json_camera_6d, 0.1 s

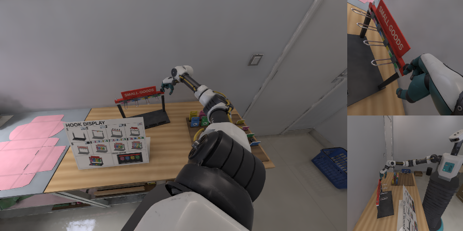R -49 -175 854, -12 61 78, -85 -46 23, 24, tips 15 19 124, 16 72 125, 7 43 74, -10 40 66, -22 39 60. Base. Head -56 46. Camera 732, 0 -69 -72
{"arm": {"position": [-0.049, -0.175, 0.854], "rotation": [-0.505, 0.637, -0.583, -0.854, -0.465, 0.232], "gripper": 0.024, "thumb": [0.015, 0.019, 0.124], "index": [0.016, 0.072, 0.125], "middle": [0.007, 0.043, 0.074], "ring": [-0.010, 0.040, 0.066], "little": [-0.022, 0.039, 0.060]}, "base": [0.000, 0.000, 0.000], "head": [-0.970, 0.802]}

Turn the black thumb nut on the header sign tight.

{"arm": {"position": [-0.053, -0.175, 0.854], "rotation": [-0.504, 0.638, -0.582, -0.855, -0.464, 0.232], "gripper": 0.028, "thumb": [0.015, 0.018, 0.124], "index": [0.015, 0.080, 0.126], "middle": [0.007, 0.043, 0.074], "ring": [-0.010, 0.040, 0.065], "little": [-0.021, 0.039, 0.060]}, "base": [0.000, 0.000, 0.000], "head": [-0.968, 0.801]}
